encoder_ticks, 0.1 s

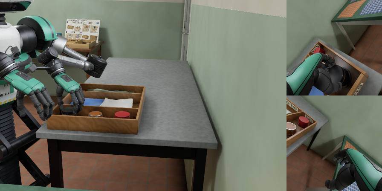R joints 102 82 -86 133 75 -64 36, 443 -220 990, 1 1 -100, 94 33 1, 63, tips 15 8 125, 21 86 126, 3 86 125, -12 86 122, -27 88 109. L joints 64 34 -71 139 30 -109 83, 363 29 906, -1 0 -100, -100 2 1, 52, tips 15 -14 124, 21 -81 125, 4 -81 125, -13 -75 122, -28 -76 109. Torso joints 226. Base. Camera 1070 -822 1325, -39 86 -32, 91 42 3
3213,2983,1069,3563,2901,1322,2457,63,15,8,125,21,86,126,3,86,125,-12,86,122,-27,88,109,2771,2432,1235,3627,2389,812,2987,52,15,-14,124,21,-81,125,4,-81,125,-13,-75,122,-28,-76,109,226,0,0,2048

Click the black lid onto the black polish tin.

3213,2983,1069,3563,2901,1322,2457,63,15,7,125,21,86,126,3,86,125,-12,85,122,-27,87,109,2770,2431,1232,3627,2386,812,2988,38,17,-44,117,20,-61,122,4,-69,123,-13,-74,122,-28,-76,109,226,0,0,2048
